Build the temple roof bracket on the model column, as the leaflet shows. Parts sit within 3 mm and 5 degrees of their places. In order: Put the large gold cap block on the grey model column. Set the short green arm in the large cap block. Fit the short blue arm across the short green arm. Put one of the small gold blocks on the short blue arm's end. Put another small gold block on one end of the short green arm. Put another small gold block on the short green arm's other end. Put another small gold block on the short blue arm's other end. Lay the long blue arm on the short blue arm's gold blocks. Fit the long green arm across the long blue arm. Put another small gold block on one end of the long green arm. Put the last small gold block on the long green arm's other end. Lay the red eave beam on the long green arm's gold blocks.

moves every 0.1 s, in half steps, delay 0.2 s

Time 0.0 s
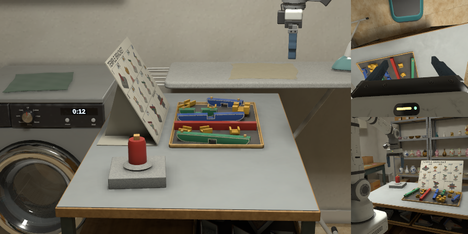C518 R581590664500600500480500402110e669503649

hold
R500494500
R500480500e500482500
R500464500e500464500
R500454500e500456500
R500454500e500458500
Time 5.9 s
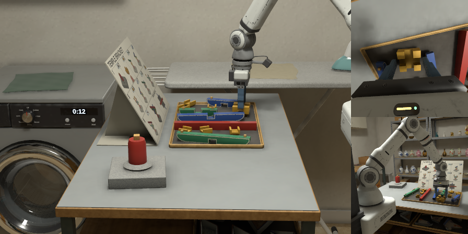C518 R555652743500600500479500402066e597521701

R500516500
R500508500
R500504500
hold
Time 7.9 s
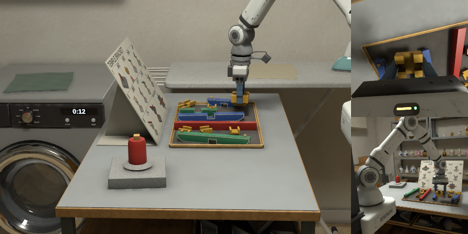C518 R553645740500600500479500402058e599517697

R444470415500496500500
R446472417500496500500
R446472417500496500500
R446474417499494501500
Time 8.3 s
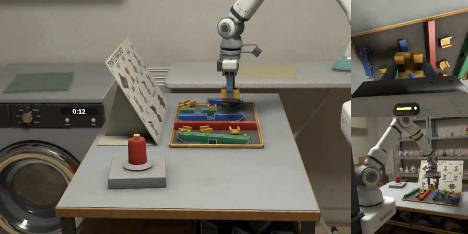C518 R542637723501600500482500402058e596513686

R444474415499494501500
R446476414
R446476414500496500500
R447476415500494500500
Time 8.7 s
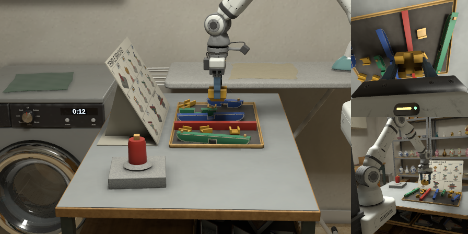C518 R530632705500600500486500401058e593511676

R446476417
R444478415499496501500
R444480415497494500500
R444480415
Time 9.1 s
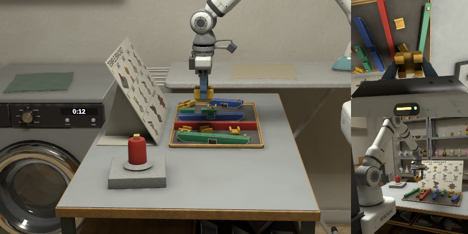C518 R518626686500600501489501401058e589511666

R444480415500496500500
R446480414500496500500
R446480414499496501500
R444480415499494501500
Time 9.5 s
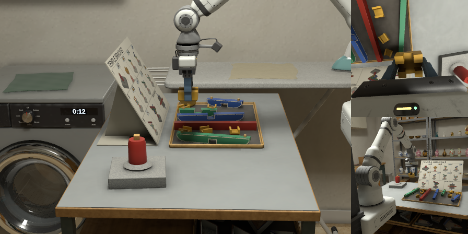C518 R505622668501600500492500400058e584515658

R444482415
R446484414500496500500
R444486412500494500500
R443486414
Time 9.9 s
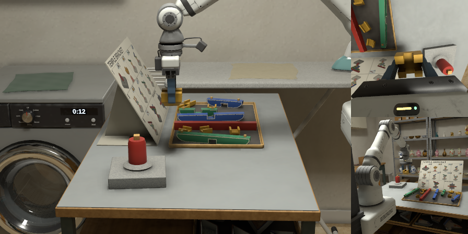C518 R493618649500600500495500400058e577520650

R444488415499496501500
R449492422499496501500
R455496427499496501500
R461502438500496500500
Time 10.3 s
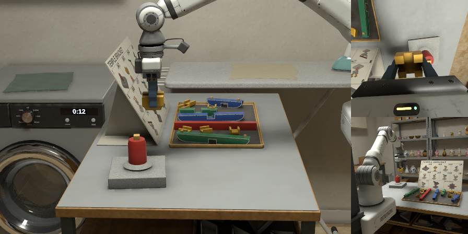C518 R481615631501600500499500400058e569530641

R468508452
R480518471
R492522488
R498514496
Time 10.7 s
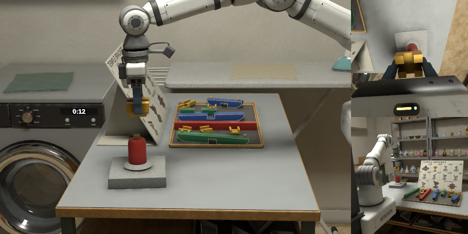C518 R472615617501600500501500400058e562543634

hold
hold
hold
hold
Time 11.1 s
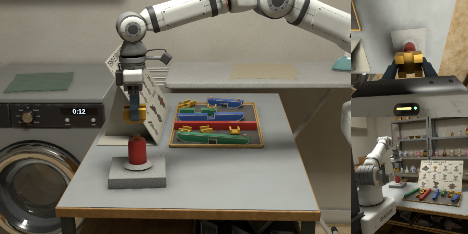C518 R471618616500600500501500400058e561546633

hold
R504516501499500501500
R504534501
R504542501499500501500
R500540500
R500530500
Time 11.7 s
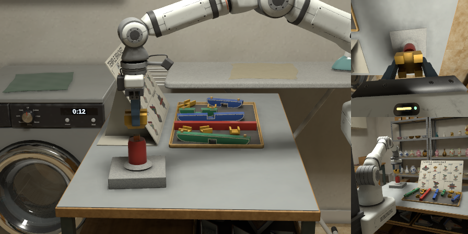C518 R471623616500600499501499400058e561546633

R501520501
R503512500
R501510501
R501508501
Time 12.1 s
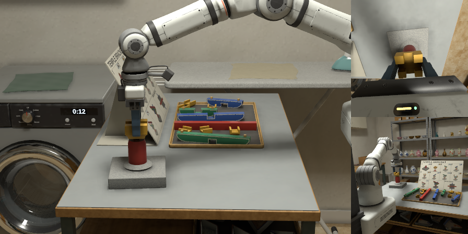C518 R471629616499600499501499400058e560547633

R501506501
hold
hold
R501500501500500500510
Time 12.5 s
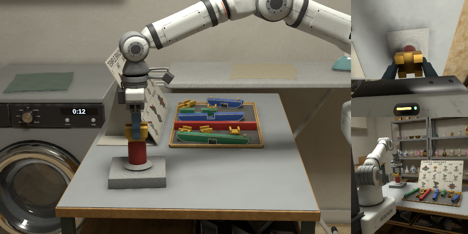C518 R471631616499600499501499400058e560548633

hold
hold
hold
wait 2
R501474499
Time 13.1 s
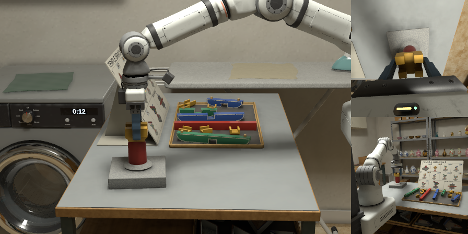C518 R471631616499600499501499400068e560548633

R500448500
R502422504
R506414514
R515422540
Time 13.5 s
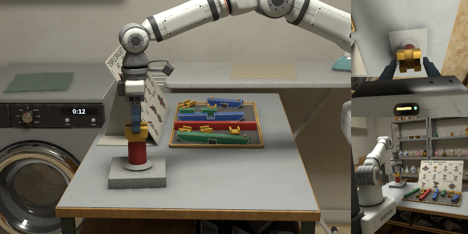C518 R471624616499600499501499400068e561546633

R526438569
R535462590501502499500
R538482596
R539498597500502500500
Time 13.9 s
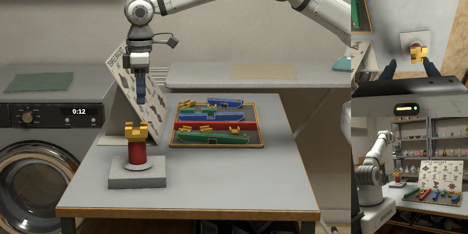C518 R475608626499600499501499400068e566536638

R539504600500502500466
R539510600501502499500
R538516598501502499500
R536520597
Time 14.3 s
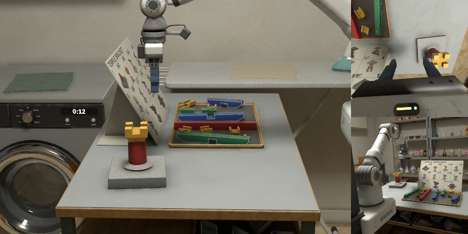C518 R484608648499600499500499400067e573525648

R538520596500502500500
R538522596
R538526596501502499500
R536528597
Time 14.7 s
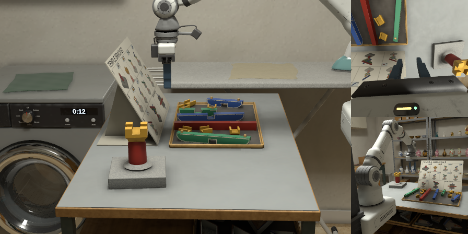C518 R492613669499600499498499400034e578520658

R536530594501502501500
R536532594
R536532594501502499500
R536536594
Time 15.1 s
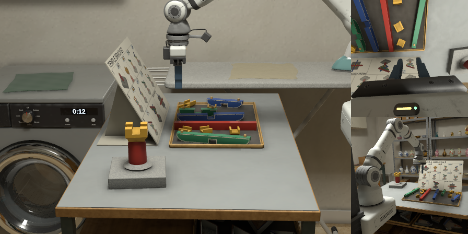C518 R501619689499600500497500400034e581518667

R538538593500502500500
R536536591
R536538591500502500500
R535542590501502499500
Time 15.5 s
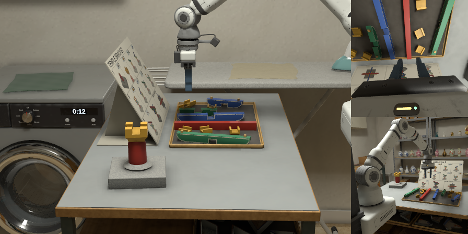C518 R509627710500600499496499400034e582520677

R533544589
R531544582
R528542574501502501500
R525540560
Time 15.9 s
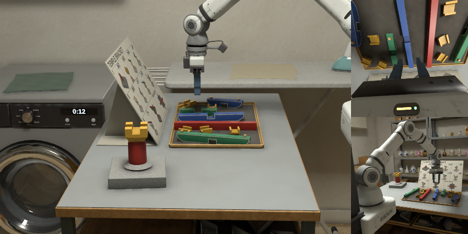C518 R517636729500600499495500400034e583525688

R518538546500502500500
R510534528
R506528514
R502514504
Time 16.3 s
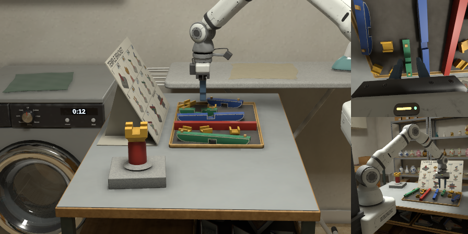C518 R521645741500600499493499400034e583531697

R500504500
hold
hold
R501514499
R503528497501500499500
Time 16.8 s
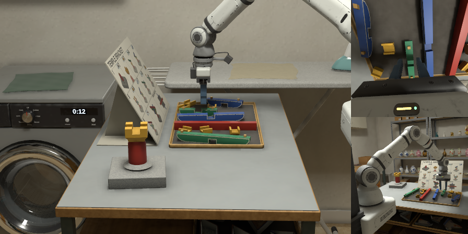C518 R522648742500600500493500400034e582533699

R503532497
R501528499
R501520499
R500512500500500500481
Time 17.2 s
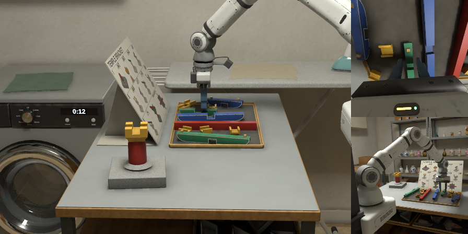C518 R522653742501600500493500400034e580535699

R500506500
R500504500
hold
hold
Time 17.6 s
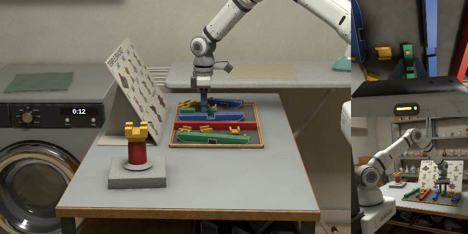C518 R522656742501600500493500400023e579537700

hold
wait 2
R500476500
R498450496500502500500
R490434472501510501500
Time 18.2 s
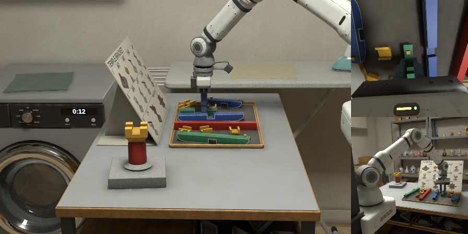C518 R522656742501600500493500400019e579537700

R480434444500518500500
R472442421500524500500
R465452410500530500500
R465458404500532500500
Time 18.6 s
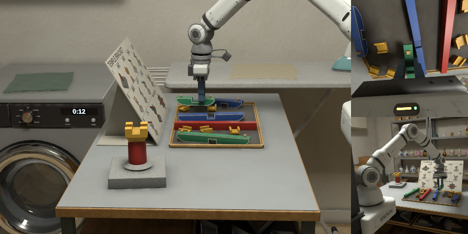C518 R519642734500600501484501401019e582530694

R465460404497530500500
R464464403497530500500
R464466403500532500500
R463468400500532500500
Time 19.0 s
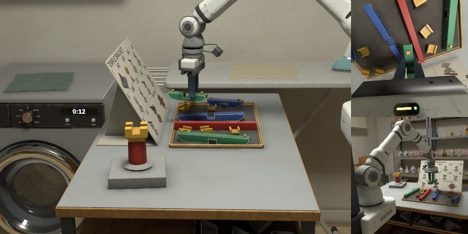C518 R511633713500600500462500408019e581523682

R462468402500532500500
R464470403499532501500
R463472400499532501500
R463472400500532500500
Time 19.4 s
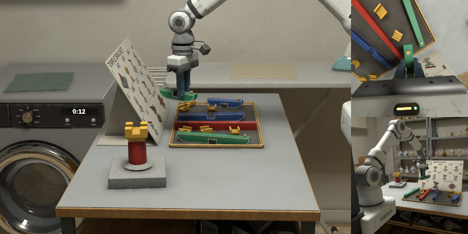C518 R502626692500600501441501419019e580521671

R463472400500532500500
R462474402499532501500
R463476400497532500500
R462478399499532499500
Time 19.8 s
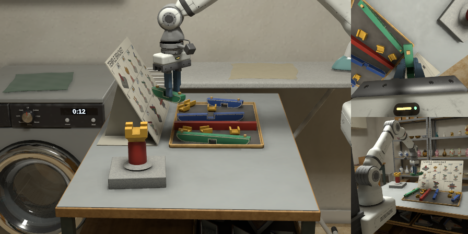C518 R494620670500600501423501436019e577521660

R462478399500534500500
R462478399500534500500
R463478400499532501500
R462482399499532501500
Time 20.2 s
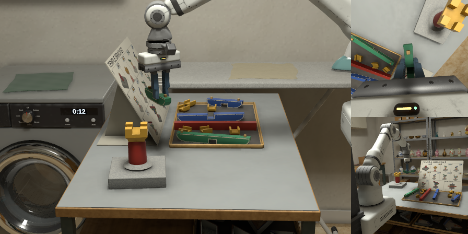C518 R486616648501600500410501457019e573525650

R462486399500532500500
R464490406500532500500
R465494413499528501500
R472498426499524501500
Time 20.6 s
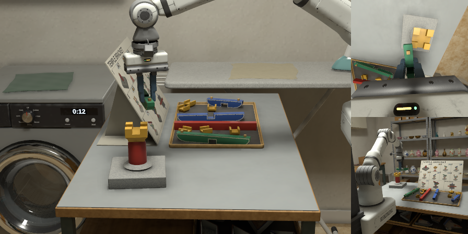C518 R477612626501600500402501480019e568533640

R478506440500520500500
R485518463500512500500
R493524483
R500516497500502500500
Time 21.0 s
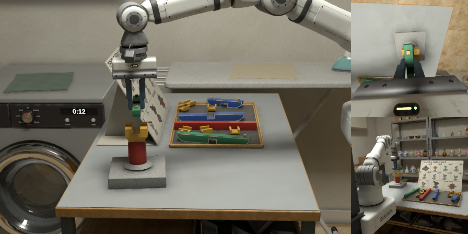C518 R471613611501600500400501497019e562544632

hold
hold
hold
hold
hold
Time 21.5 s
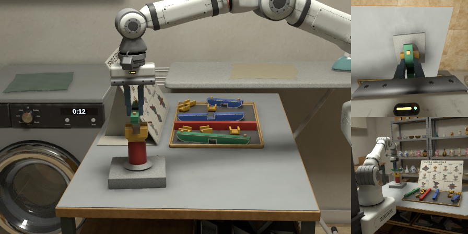C518 R471615610501600500400501498019e561547630

R501498499
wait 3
R501506501499498501500
R501514501497498503500
R501518501
R500518500499500501500
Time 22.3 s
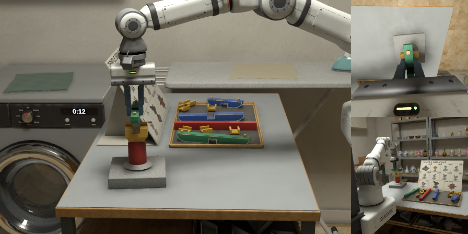C518 R471616610500600500400500498019e561546630

R500518500
R500516500
R501516501
R500514500
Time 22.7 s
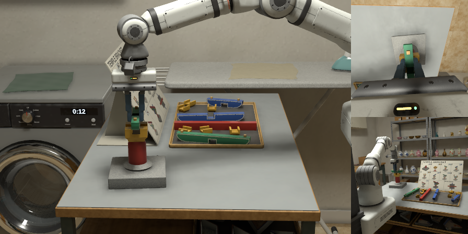C518 R471620610499600498400499497019e561546631

R500510500
R500506500
hold
hold
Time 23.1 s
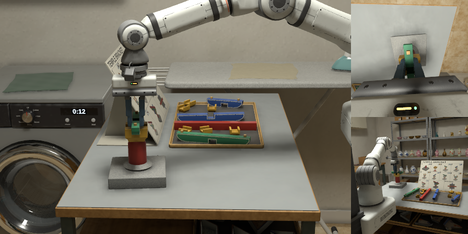C518 R471623610499600498400499497019e561547631

hold
R501500499500500500510
hold
hold
hold
